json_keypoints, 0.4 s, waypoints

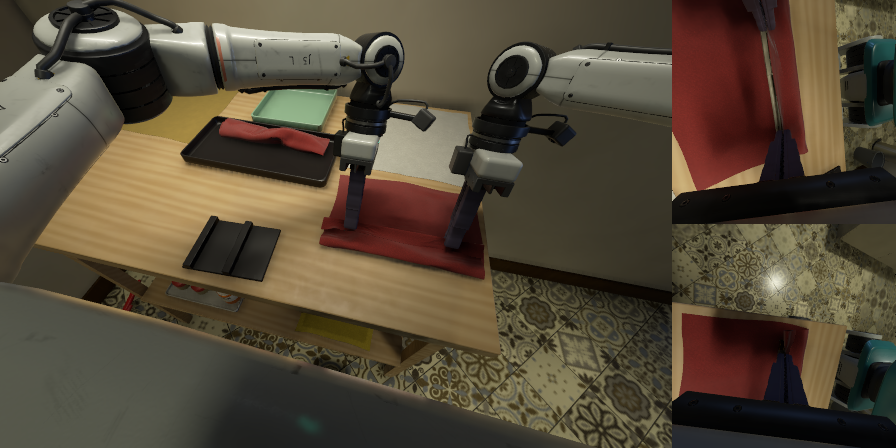R 433 -123 30, -38 0 -92, -92 -1 38, 2. L 430 62 27, -38 0 -92, -92 -1 38, 2. Base. Head 14 54. Camera 140 18 422, 56 14 -81, 25 -97 0
{"right": {"points": [478.7, -123.4, 140.6, 443.3, -123.2, 25.5, 423.0, -123.4, 33.8]}, "left": {"points": [476.1, 62.0, 138.2, 419.7, 61.6, 31.7, 440.2, 61.9, 23.1]}, "base": [0.0, 0.0, 0.000], "head": [0.251, 0.948]}

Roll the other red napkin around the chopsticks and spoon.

{"right": {"points": [481.7, -122.8, 143.5, 453.6, -122.8, 25.1, 416.8, -123.2, 40.6]}, "left": {"points": [478.1, 61.0, 142.8, 412.9, 60.4, 40.0, 450.0, 60.9, 24.4]}}
